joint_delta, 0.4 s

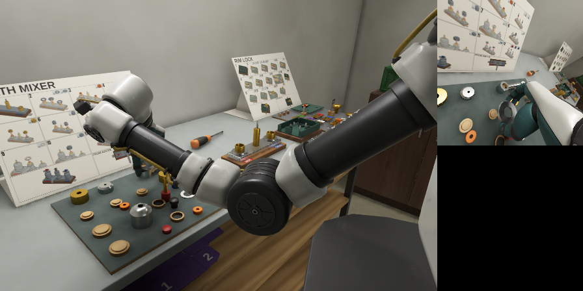R joints 39 0 74 -34 -95 61, 580 -323 96, 1 0 -100, 36 -93 0, 45, tips 16 15 124, 24 75 125, 6 75 125, -10 40 58, -21 40 52. Torso joints 352. Base. Camera 165 221 434, 34 -85 -39, -93 -37 2

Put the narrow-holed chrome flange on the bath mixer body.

R463626596603433485485t501514498i499493499m500492498r499501499l500500499 B500500500
